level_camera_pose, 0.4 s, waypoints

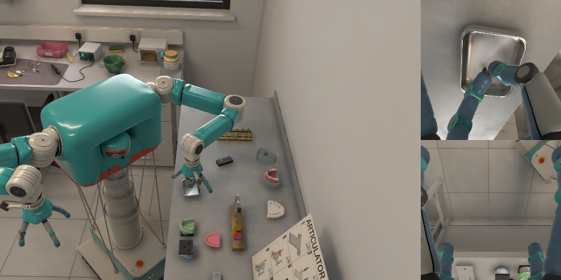R -467 945 637, 0 100 0, 70 0 71, 126, tips 0 -73 123, 72 0 123, 0 72 123, -72 0 123. L -32 1090 960, 0 100 0, -43 0 -90, 1, tips 0 6 123, 83 0 118, 0 -8 123, -84 0 118. Base. Camera 1142, 3 66 75, 100 -4 0
R383736409500600500570500571126t500500500i500500500m500500500r500500500 L492773490500600500457500410001t500500500i500500500m500500500r500500500 B500500500

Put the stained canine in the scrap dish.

L492779490500600500457500410000t500497499m500505498r496500497
